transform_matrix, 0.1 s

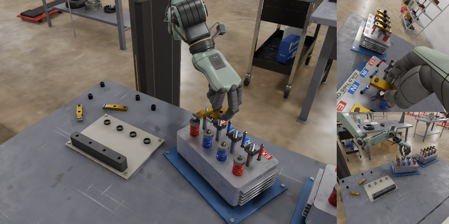R 716 -245 215, 4 0 -100, 100 5 4, 15, tips 19 38 149, 31 71 150, 8 73 149, -13 51 67. Base. Camera 1205 -687 703, -69 39 -61, 50 87 -1
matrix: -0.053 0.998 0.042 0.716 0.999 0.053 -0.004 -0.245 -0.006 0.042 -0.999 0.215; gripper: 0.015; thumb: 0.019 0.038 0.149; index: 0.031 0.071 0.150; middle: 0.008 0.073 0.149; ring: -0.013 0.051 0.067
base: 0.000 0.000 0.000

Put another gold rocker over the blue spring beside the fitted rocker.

matrix: -0.037 0.998 0.051 0.715 0.999 0.038 -0.010 -0.245 -0.012 0.051 -0.999 0.210; gripper: 0.000; thumb: 0.022 0.054 0.144; index: 0.030 0.063 0.148; middle: 0.008 0.067 0.147; ring: -0.013 0.052 0.067
